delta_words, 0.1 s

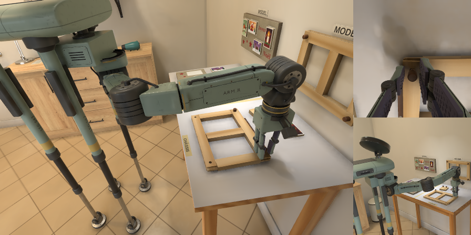R 227 439 412, 0 100 0, -99 0 -13, 24. Base. Camera 478, -6 58 81, 99 10 0

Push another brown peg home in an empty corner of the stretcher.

R left 6 up 15 near 5 tipaway 0
